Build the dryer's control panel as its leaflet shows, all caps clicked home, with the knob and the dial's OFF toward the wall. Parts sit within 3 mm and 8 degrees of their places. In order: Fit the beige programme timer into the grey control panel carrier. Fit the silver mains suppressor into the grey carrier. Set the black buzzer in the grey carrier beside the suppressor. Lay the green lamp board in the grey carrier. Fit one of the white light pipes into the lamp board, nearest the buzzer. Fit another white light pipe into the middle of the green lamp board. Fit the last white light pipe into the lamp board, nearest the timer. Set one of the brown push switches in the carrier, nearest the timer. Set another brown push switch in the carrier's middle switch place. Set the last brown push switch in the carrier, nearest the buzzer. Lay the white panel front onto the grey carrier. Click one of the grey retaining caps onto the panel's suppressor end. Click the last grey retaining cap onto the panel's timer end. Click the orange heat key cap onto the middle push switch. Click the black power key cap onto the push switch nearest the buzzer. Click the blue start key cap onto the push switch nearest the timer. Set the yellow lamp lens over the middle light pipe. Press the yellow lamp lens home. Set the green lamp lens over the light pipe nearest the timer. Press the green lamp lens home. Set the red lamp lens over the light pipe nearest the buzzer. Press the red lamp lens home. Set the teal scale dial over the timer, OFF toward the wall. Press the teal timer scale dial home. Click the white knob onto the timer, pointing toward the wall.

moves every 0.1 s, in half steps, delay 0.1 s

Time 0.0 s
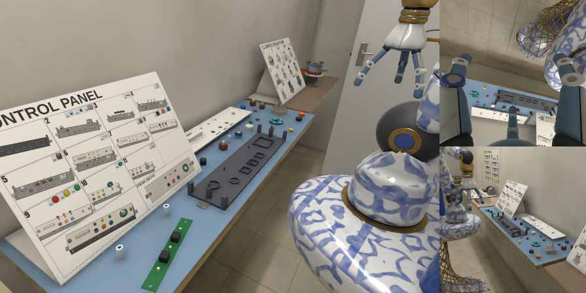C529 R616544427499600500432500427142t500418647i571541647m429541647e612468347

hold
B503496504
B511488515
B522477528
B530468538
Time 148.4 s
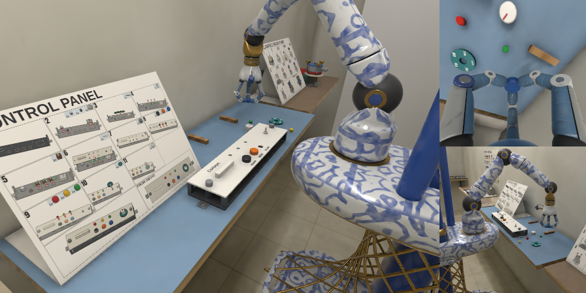C529 R531588506498600501417498556021t500481632i516509631m485509632e562481444

R503500371496506498500
R504500370499506499500
R504500370499506499500
R504500370497506500500
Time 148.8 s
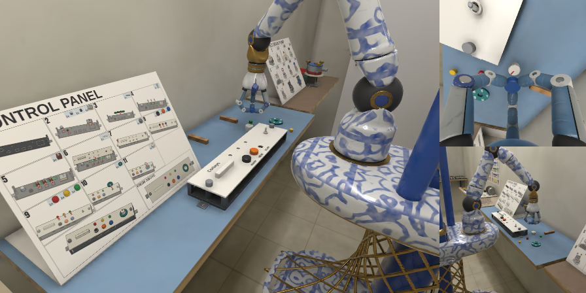C529 R533588478499600501420498560021t500481632i516509631m485509632e571472429

R503502371497506500500
R502502373499506499500
R503506374497506497500
R504514381
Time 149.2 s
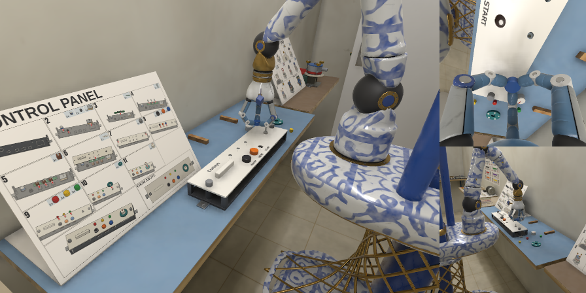C529 R534588449499600501423499563021t500481632i516509631m485509632e582467419

R504528417497502500500
R503536453
R501524480m509495495
R500506494
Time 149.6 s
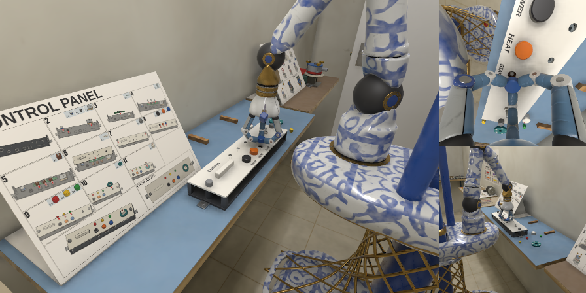C529 R535594430499600500424500565021t500481632i516509631m485509632e582467415

hold
hold
R500504500
R497508500
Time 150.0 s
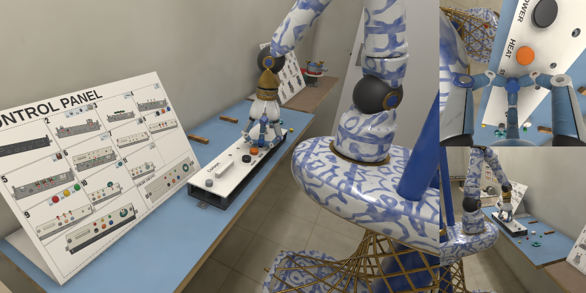C529 R535595429499600499424500565021t500481632i516509631m485509632e582467415

R497508500
R500506500
hold
hold
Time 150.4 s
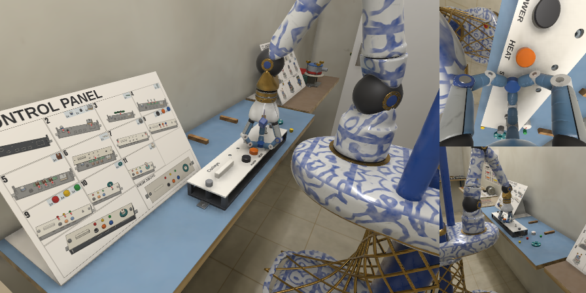C529 R535596429499600499424500565021t500481632i516509631m485509632e580467415

hold
R500504500t500508495i489493493m510493493
R500508500m511493493
R500508500
R500510500
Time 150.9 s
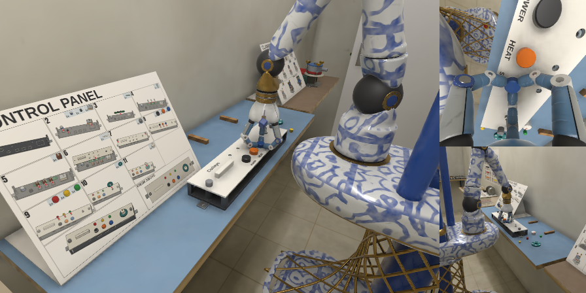C529 R535597429499600499424500565021t500481631i516509631m485509631e579468415

Ri489492493
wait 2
R501504499
R501502499t500506497i492494495m508495496
Rt500502499i497498499m503498499
Rt500499500i501500500m499500500
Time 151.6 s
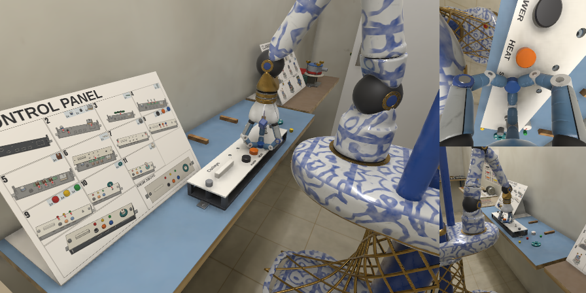C529 R535597429499600499424500565023t500480631i517509631m484509631e579468415

Rt500498500
R500502500t500498500i501501500m499501500
Rt500498500i502501500m498501500
Rt500496500i503502500m497502500
Rt500498500i504502500m496502500
hold
Rm497502501
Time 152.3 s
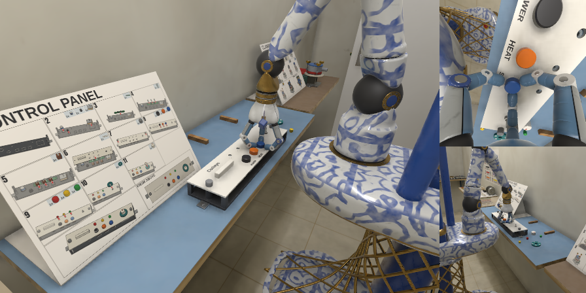C529 R535597429499600499424500565029t500476631i520511631m481510631e579468415

R500496500t500499500
R503480503500498500500
R509462513500494500500t500502502i500500502m501500502
R531460542500480500500t500501501i499500501m501500500
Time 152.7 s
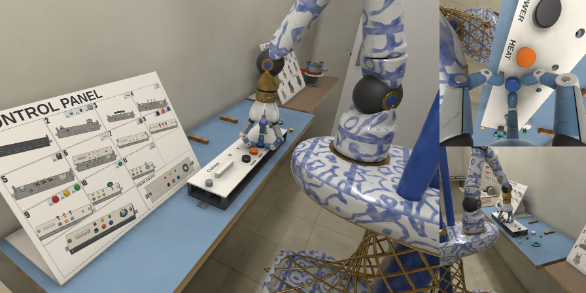C529 R535595430499600499423500564033t500476631i521512631m479512632e581467415

R553470571501464499500t500505499i495498498m506497497
R565484587501450499500t500499500i500501500m501500500
R569494592501442499500t500503499i496498498m504497498
R570500593501438499500t500499502i500500502m499500502
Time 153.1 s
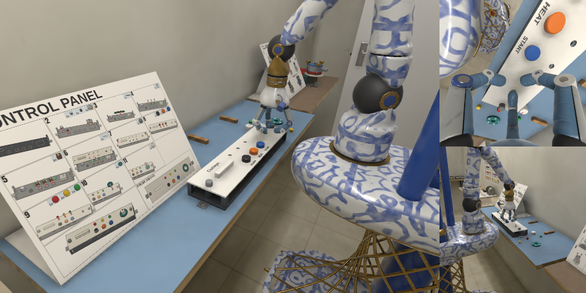C529 R547588446499600499407499538028t500478632i519511631m482511631e595465421

R572502594501436499500t500502499i497498499m503498499
R570502596501436499500t500499501i501500502m498501502
R569506594503438497500
R568524590503444497500e444514531
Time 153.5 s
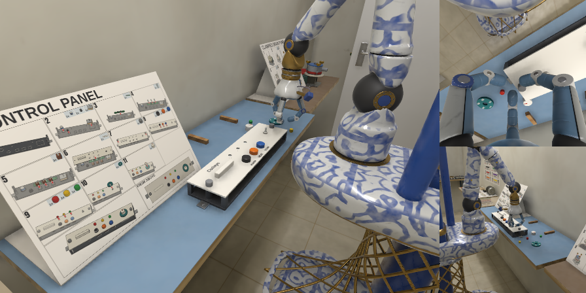C529 R560588464498600499400498496025t500479632i518510632m483510631e595465423

R558542577503454497500i501501500e429522547
R536550551503468497500e437524553
R518550522501482499500e455520545
R507532507e474514525
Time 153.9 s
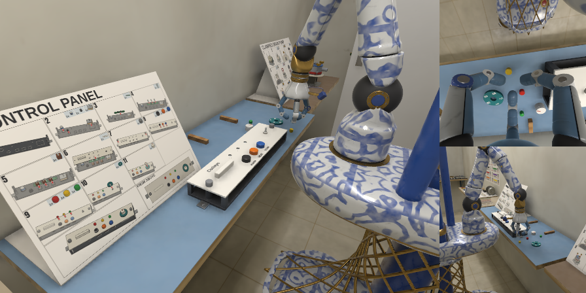C529 R571596480499600499407499462028t500478633i519511633m481511633e582469433

R503510503503498500500e493504507
hold
hold
R499514499500490500500t500502500i498499500m502499500
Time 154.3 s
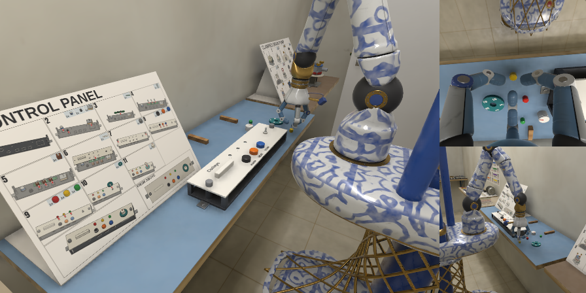C529 R572600482499600500409499459028t500478633i519511633m481511633e579470436

R499528499500482500500t500502499i497498499m503498498
R500532500500488500500t500501500i498499500m502499500
R500528500t500502499i498499499m502499499
R501514499t500500501i500500501m500501500
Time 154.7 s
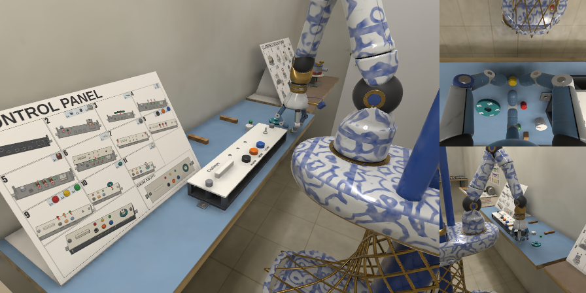C529 R572605481499600500413499451024t500480632i517510632m483509632e576473441

hold
R500500500m499501501
Rt500503500i498499500m502499501
Rt500505500i495497500m504497501
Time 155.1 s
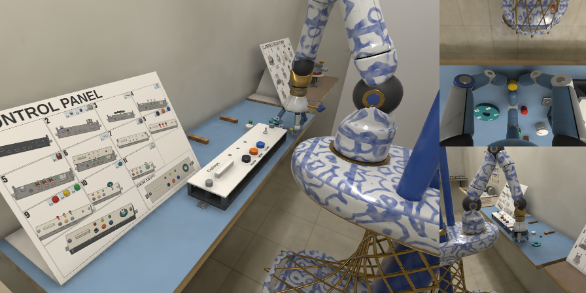C529 R572607481499600500413499451024t500480633i517510633m483510632e575474442

Rt500505500m504497500
Rt500505500i495497500m505497500
Rt500504500i495497500m505497500
Rt500500499i499499499m501499499
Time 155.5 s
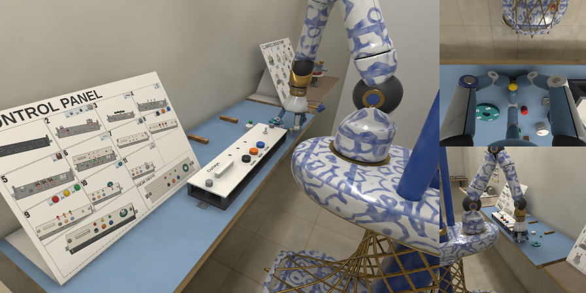C529 R572607481499600500413499451013t500486633i513507633m487507633e575473442

Rt500501498i496498497m503498497
Rt500504496i494496494m506497494
Rt500505496i493496494m507496494
Rt500505497i493496495m507497496
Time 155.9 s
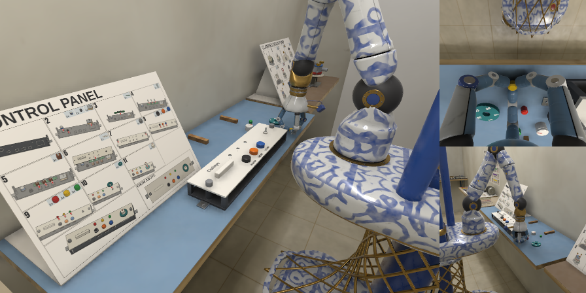C529 R572607481499600500413499451011t500486632i511506632m488506632e575473442

Rm506497497
Rt500504498i494497496
hold
hold
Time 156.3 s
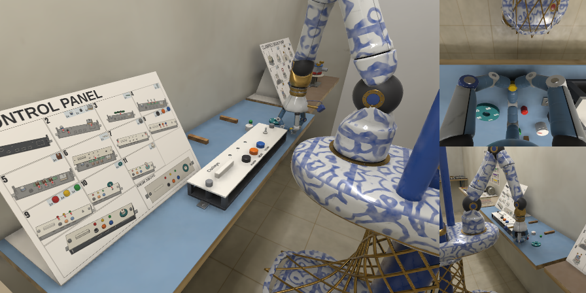C529 R572607481499600500413499451010t500487632i511506632m489506632e575473442

R500472500
R496442496
R480420478
R459412462
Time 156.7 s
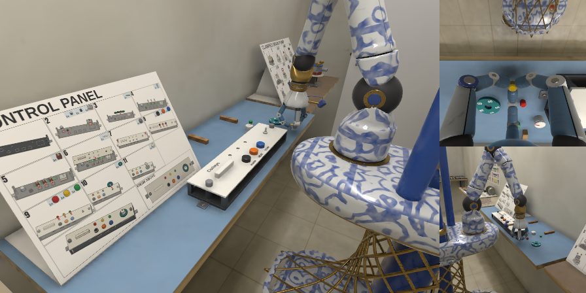C529 R571601481499600500413499451010t500487632i511506632m489506632e579471437

R437436438
R419468422
R411488413
R411496411
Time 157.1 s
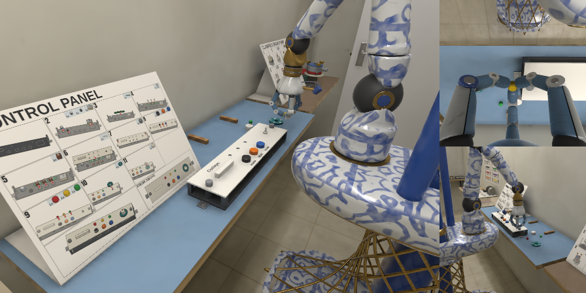C529 R559587468499600501413500451010t500487632i511506632m489506632e593465424

R411498411
R408500411
R408500411
R410502409
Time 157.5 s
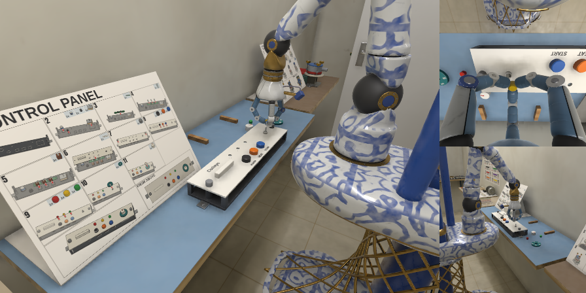C529 R540587448500600501413500451010t500487632i511506632m489506632e588466420

R412512412
R419524419
R445536444e442522473
R471542469
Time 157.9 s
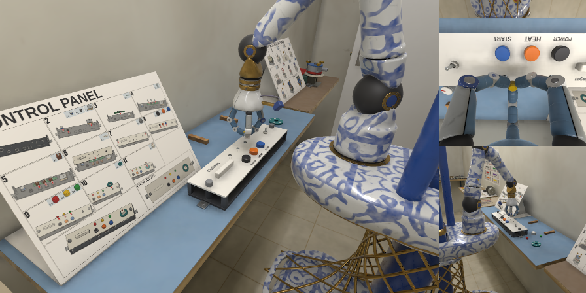C529 R521589429500600500413501451010t500487632i511506632m489506632e576469414

R488528487m506496496
R497510497
hold
R500500500
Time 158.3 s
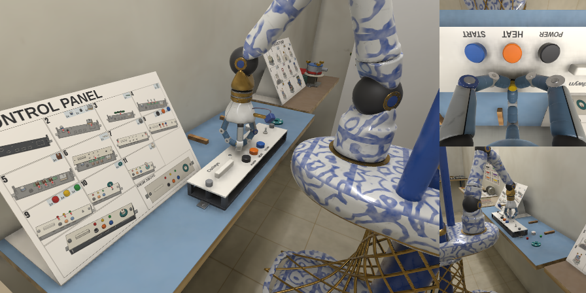C529 R518595425500600500413500451010t500486632i511506632m488506632e569472411

hold
R500504500
R500506500
R499508499
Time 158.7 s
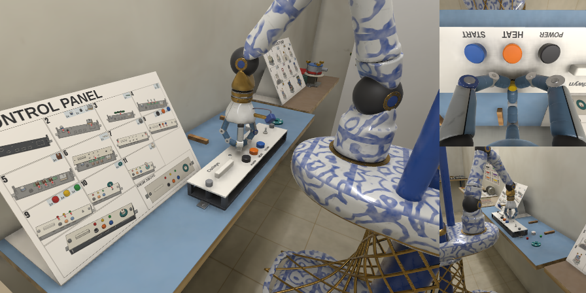C529 R518596425499600499413499451010t500486632i511506632m488506632e569472411

R500506500
hold
R500502500
Ri495496497
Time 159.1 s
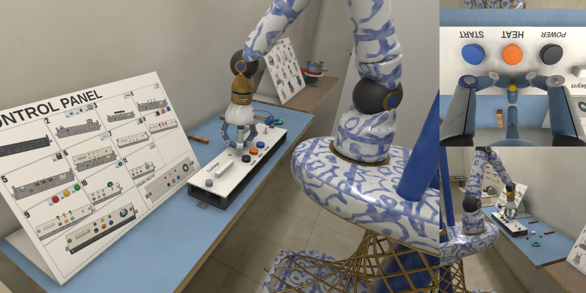C529 R517597425499600499413499451010t500486632i511506632m488506632e568472411

hold
Rt500503498i496497498m505497497
Rt500501499i498499499m502499499
Rt500499500i500501500m499500500
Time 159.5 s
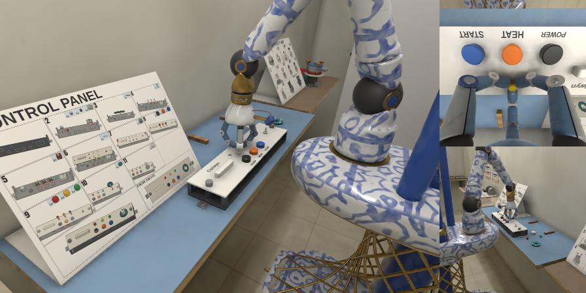C529 R517597425499600499413499451010t500486632i511506632m488506632e568472411

Rt500499500i501501500m499501500
Rt500498500i502501500m498501500
Rt500497500i502501500m498501500
Rt500495500i504502500m496502500
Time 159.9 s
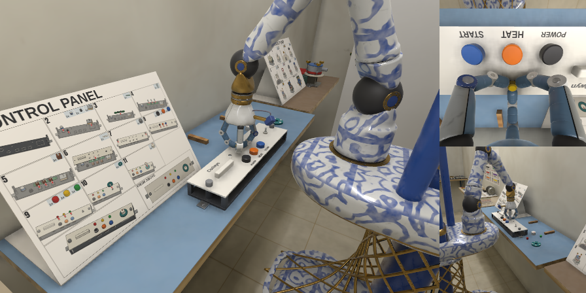C529 R517597425499600499413499451014t500484631i513507631m487507631e568472411

R500500500i504503500m496503500
Rt500496501i504503501m496503501
Ri502501501m498501501
R500498500
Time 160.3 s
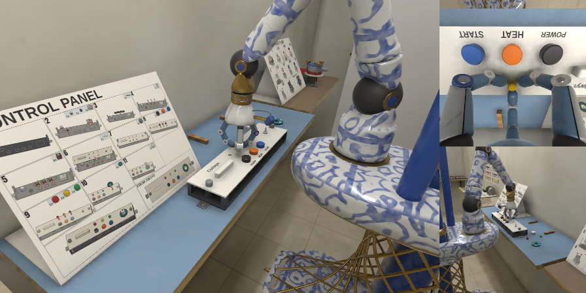C529 R517597425499600499413499451023t500480632i516510631m483509631e568472411

R500484500
R499470499t500501500
R485478492
R471496486t500501500
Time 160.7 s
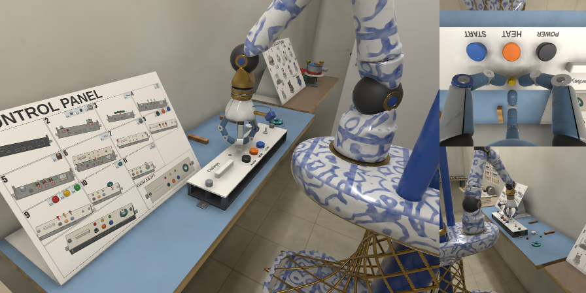C529 R517593424499600499413499451024t500479632i517509632m483509632e571471412

R478510488m500501500
R494514497
R500512500
R499514499t500499502
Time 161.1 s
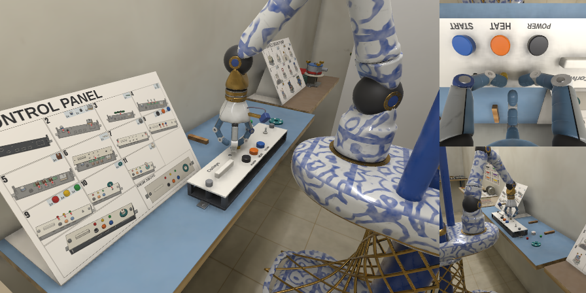C529 R514594423500600499413499451023t500481630i517509632m483510632e567472410

hold
Rt500498504
R499510499t500497505
Rt500497506
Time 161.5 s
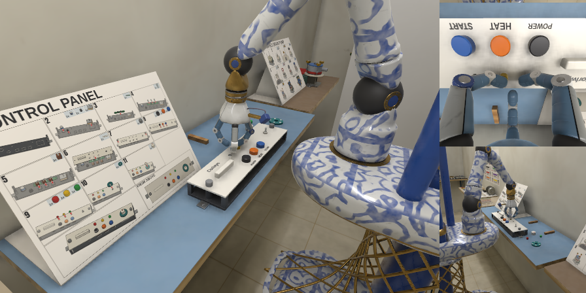C529 R514595423500600500413500451023t500482629i517509632m483510632e567473410

R499506501t500494507i502502501m498501501
R501484510499504501500m498501500
R505462526499508501500t500493506i502501500
R519460562500516500500t500497502
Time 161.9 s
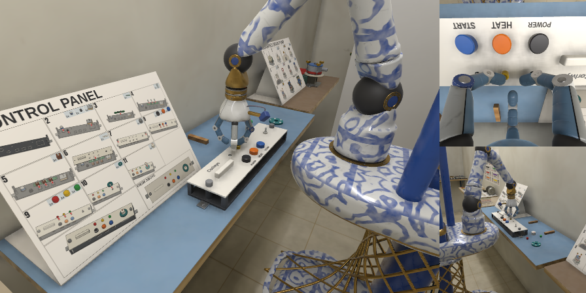C529 R514592424500600499412500453028t500477635i518511633m481511632e568472411

R531474594500528500500t500501498
R533488612500536500500t500503497
R533496612500538500500
R534500610501542499500
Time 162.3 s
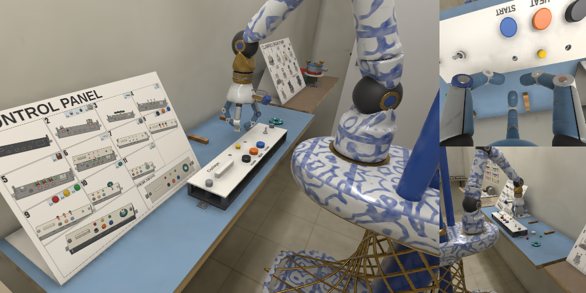C529 R519587445499600499404499473029t500477634i519511632m481511632e573470417

R534500613501544499500e479510525
R534500610503544500500e474512527
R534500613503546500500e473516536
R534502613501544499500e470520541
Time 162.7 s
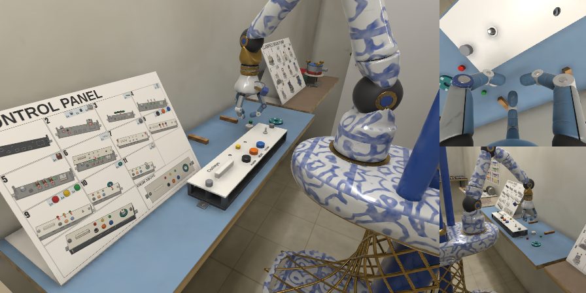C529 R526587470499600499400499507028t500478633i519511632m481511632e569472423

R534508610500540500500e467526547
R531526600501536501500
R527546587503530500500
R517554553503520500500
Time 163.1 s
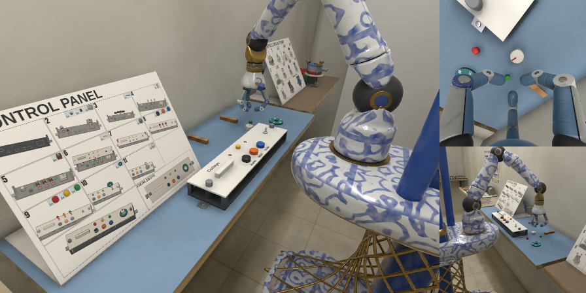C529 R533591493499600499407500536028t500478633i519511632m481511632e561478435

R508552523503512500500
R501530504
R500510500
hold
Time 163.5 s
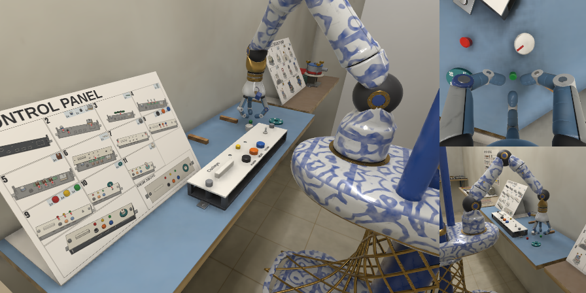C529 R534600499499600500410500543028t500478633i519511632m481511632e556484442

hold
R499514499t500502499i498499500m502499500
R499530499i498499499m502499499
R500532500i499499500m501499500
